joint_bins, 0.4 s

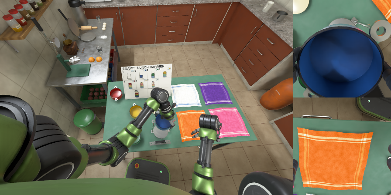R joints 3 -13 119 -35 -86 -122, 399 -301 1002, -1 0 -100, -42 91 1, 126, tips 0 -75 146, 12 74 147, -12 74 147. L joints -29 7 104 43 -111 100, 408 -37 1044, 0 0 -100, -58 -82 0, 102, tips 0 59 145, 12 -60 147, -12 -60 147. Torso joints 801. Base. Camera 100 13 1792, 52 11 -85, 21 -98 0

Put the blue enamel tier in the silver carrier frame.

128 128 128 128 128 128 255 128 128 128 128 128 128 128 128 128 128 126 120 126 135 121 175 128 128 128 128 128 128 128 128 128 128 128 128 128
